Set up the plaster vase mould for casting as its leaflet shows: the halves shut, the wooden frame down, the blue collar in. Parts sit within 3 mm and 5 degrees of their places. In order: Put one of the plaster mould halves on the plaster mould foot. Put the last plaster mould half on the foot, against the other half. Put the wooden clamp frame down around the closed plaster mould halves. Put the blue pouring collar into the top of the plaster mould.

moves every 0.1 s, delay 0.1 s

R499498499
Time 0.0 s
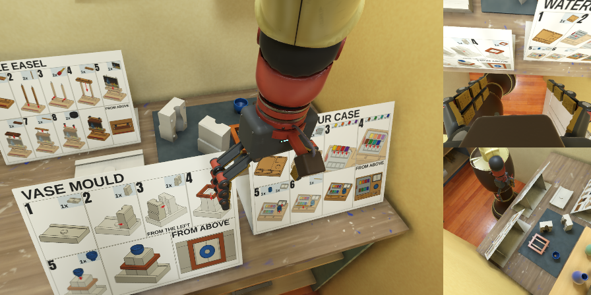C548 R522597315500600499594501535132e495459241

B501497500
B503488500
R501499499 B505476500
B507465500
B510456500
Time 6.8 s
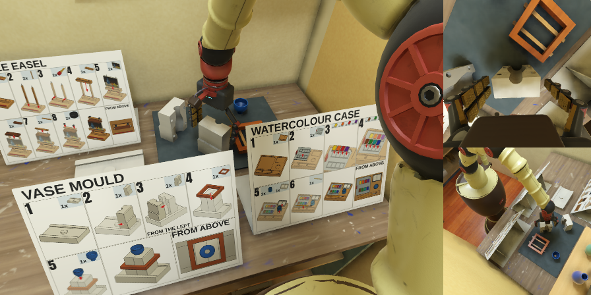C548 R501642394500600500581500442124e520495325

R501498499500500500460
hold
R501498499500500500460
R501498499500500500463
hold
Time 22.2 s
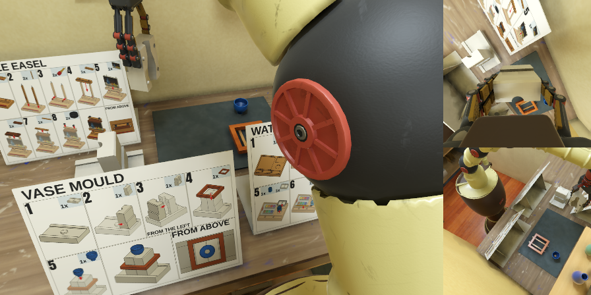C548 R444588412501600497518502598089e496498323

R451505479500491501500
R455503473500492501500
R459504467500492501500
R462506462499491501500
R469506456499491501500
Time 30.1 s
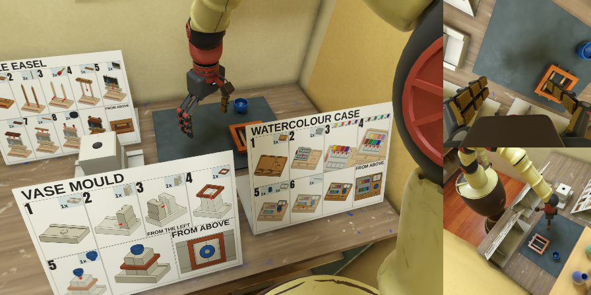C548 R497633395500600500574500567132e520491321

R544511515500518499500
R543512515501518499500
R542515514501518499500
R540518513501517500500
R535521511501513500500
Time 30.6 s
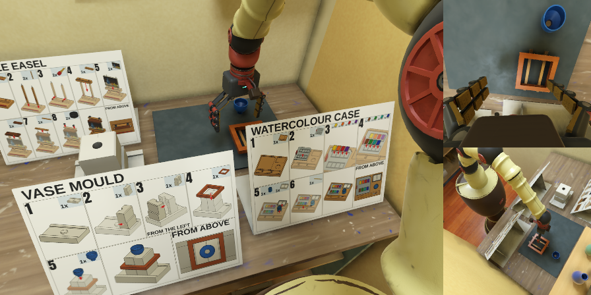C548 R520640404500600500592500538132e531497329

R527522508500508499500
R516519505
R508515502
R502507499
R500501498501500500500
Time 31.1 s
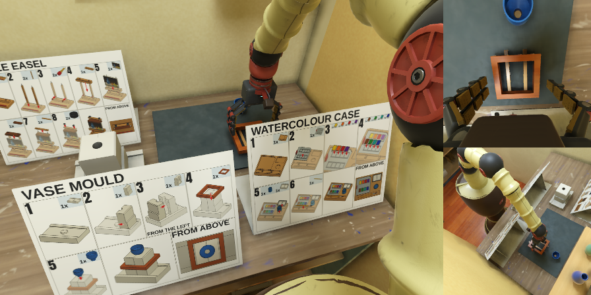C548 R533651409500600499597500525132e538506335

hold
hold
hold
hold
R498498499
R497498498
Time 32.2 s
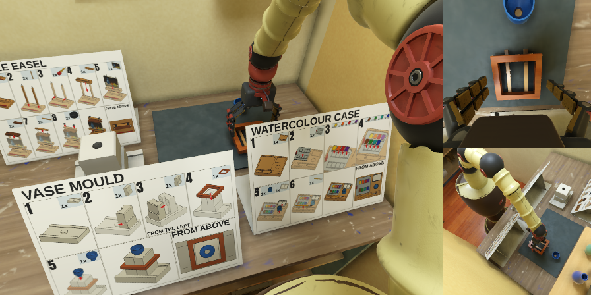C548 R532652408500600500597500525132e537506335

R500519499
R500515500
R500512499
R500508499
hold
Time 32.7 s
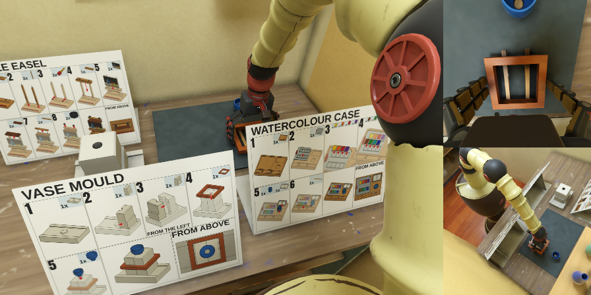C548 R532661409500600499597500525132e537513339

R499500499
hold
hold
R500498499501500500478
hold
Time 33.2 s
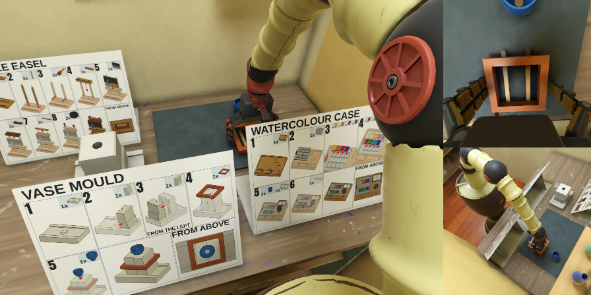C548 R532663409500600500597500525132e537514339

R500498499500500500500
hold
hold
hold
hold
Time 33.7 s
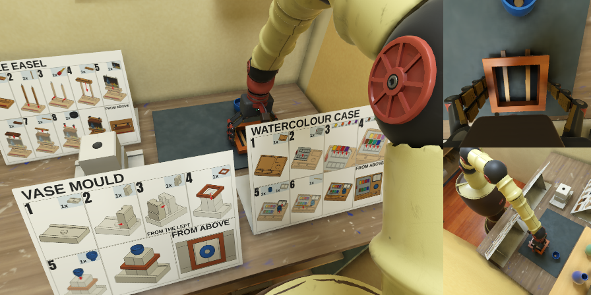C548 R532663409500600500597500525124e537514339

hold
hold
hold
R500496499
R499485498
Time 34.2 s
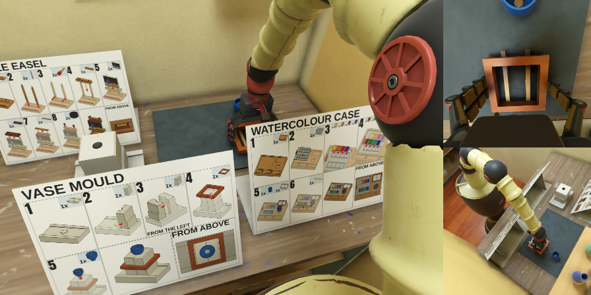C548 R532662409500600500597500525123e537514339

R496472497
R484463493
R472460488
R462463485
R456469484
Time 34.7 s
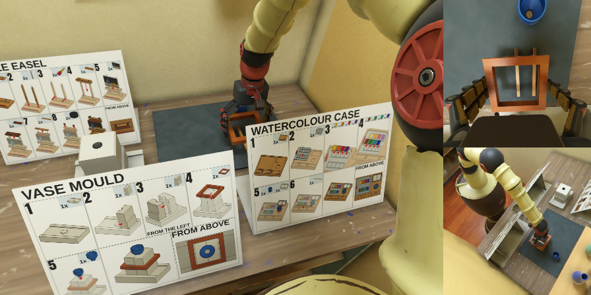C548 R522645405500600501597500525123e532500331

R454475482
R453477481
R452478481
R452479481
R452481481
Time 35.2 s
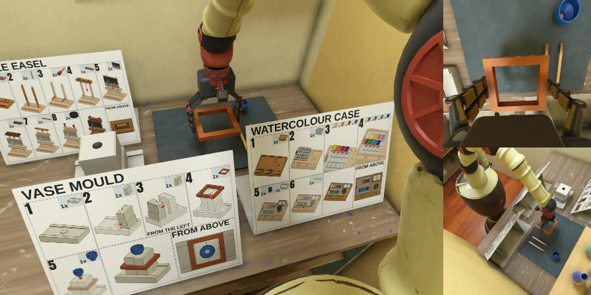C548 R499634396501600501597499525123e521492323

R451482481
R451482481
R452481482
R453481482499499501500
R453481482
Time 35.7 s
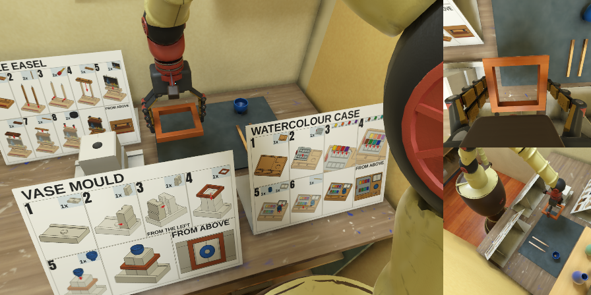C548 R470624384501600500597499525123e507486312

R453481481
R452482481
R452484481
R451487481
R451493481
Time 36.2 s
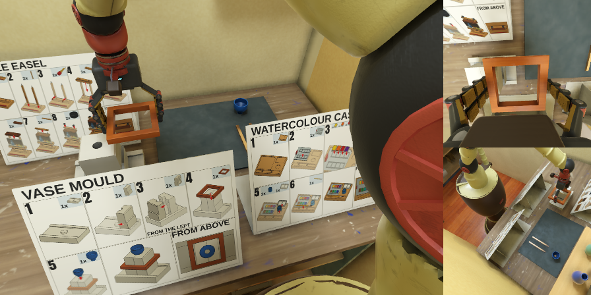C548 R446617375501600500597499526123e498485306

R454499482
R462509485
R473518489
R486521494
R495517497
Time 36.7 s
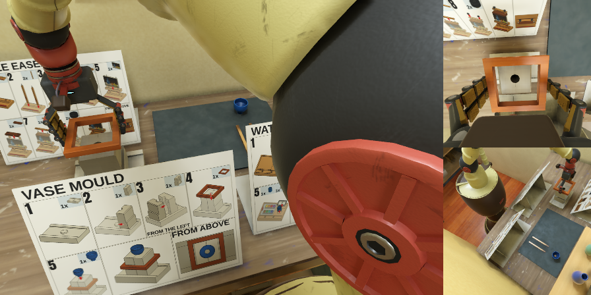C548 R425622367501600500597499526123e486491304

R500508499
R502500499
hold
hold
hold
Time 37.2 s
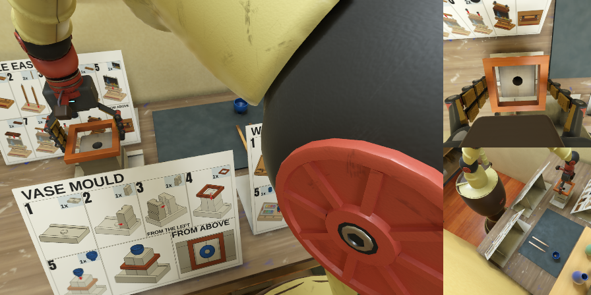C548 R424625366500600500597500526123e484493305

hold
R502498500
R503498500
hold
hold
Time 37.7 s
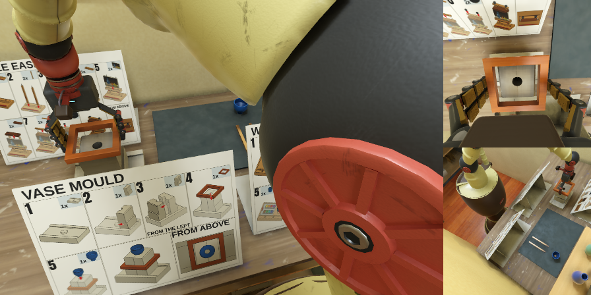C548 R425626367500600500597500526123e484494305

hold
R501501500
R501505500
R502508500
R502509499
R501511499501500501500
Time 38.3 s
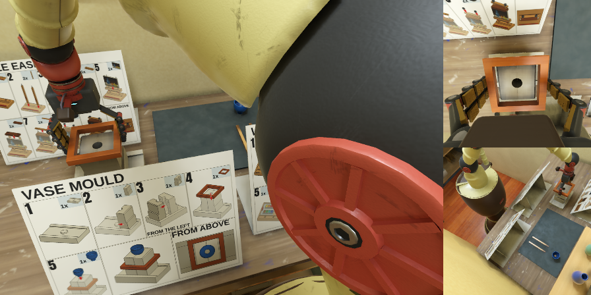C548 R425628367500600500597500526123e484495306

R501514499
R502518499
R501520500
R501520499
R501517499
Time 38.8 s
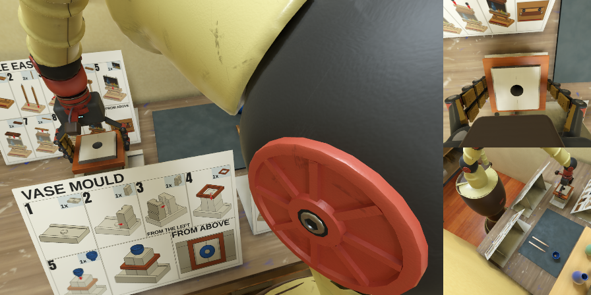C548 R425639367500600500597500526123e481502308

R502512499
R502507499
R501504500
R501502499
hold
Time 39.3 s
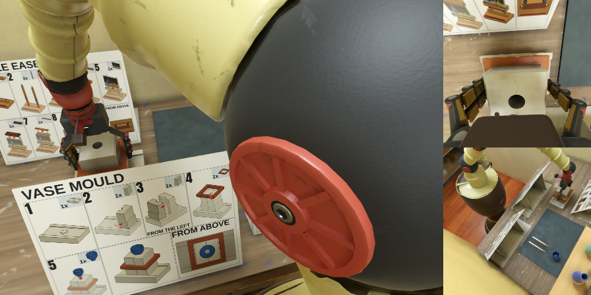C548 R425645367500600500597500526123e480504310

R501500499
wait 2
R501498499
hold
R501498499500500500500
hold
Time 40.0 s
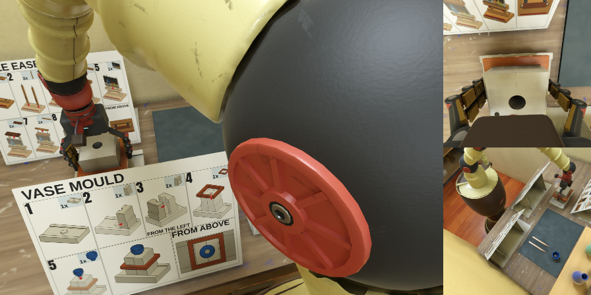C548 R425645367500600500597500526123e480505310

R502498500500500500515
R502498500
hold
hold
hold
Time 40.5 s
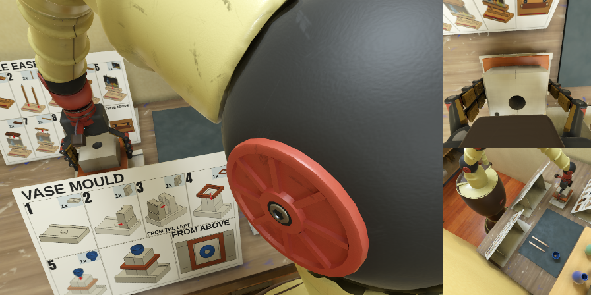C548 R425645367500600500597500526125e479505310

hold
R501494499
R501482499
R502468499500500501460
R502454499500500501460
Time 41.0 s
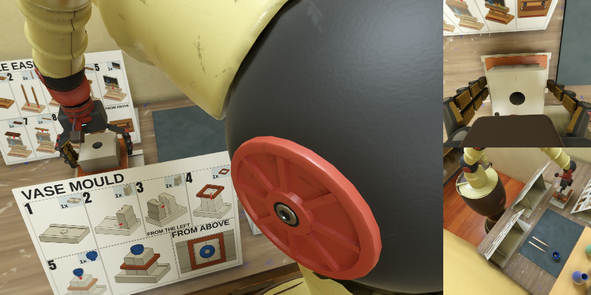C548 R424641367500600501597500526132e480503309

R505448502500500500460
R509446509
R517453517
R526466528499500499460
R534479536499500499463
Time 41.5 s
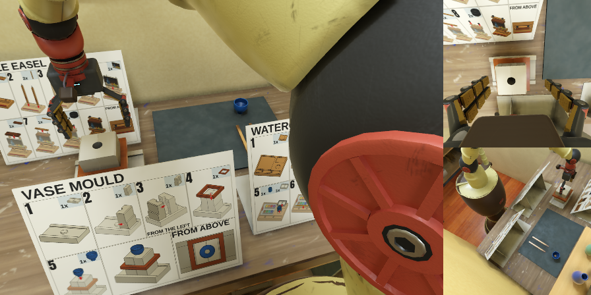C548 R430615372499600501596500526122e488489304

R537492539
R538500540
R538506539
R538509538
R539511536
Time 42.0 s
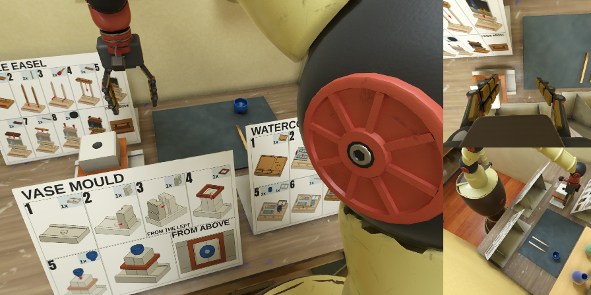C548 R448615394500600499596500526088e497492315

R540511535
R541511535
R543511533
R544512531
R545511530
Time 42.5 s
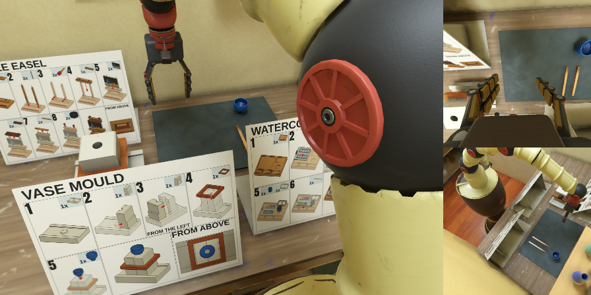C548 R470622414500600499597500526089e506501327

R546511528
R546511527
R547511525
R548511524
R549512522
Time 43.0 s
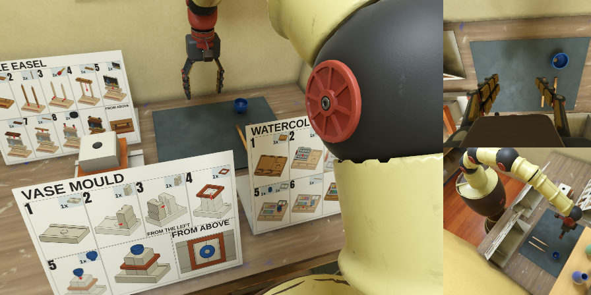C548 R494629430500600499596501526088e517510338

R549513521
R547514521
R544515520
R537516517
R529515513
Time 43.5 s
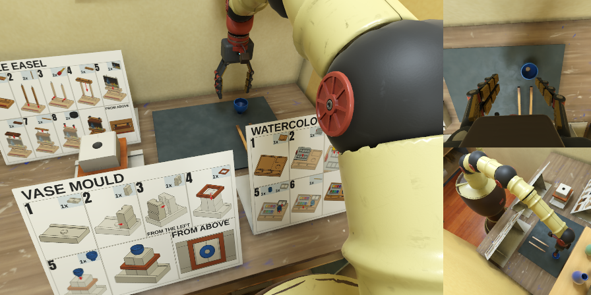C548 R519637442499600499597501526089e530522346

R518515507
R509511503
hold
R500499499
hold
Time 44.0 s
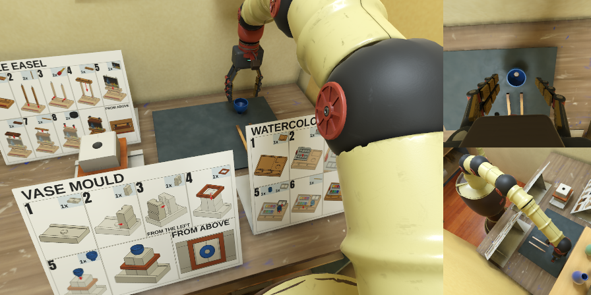C548 R526643446500600500597500526089e534530349

R500498498
hold
hold
R498497497
hold
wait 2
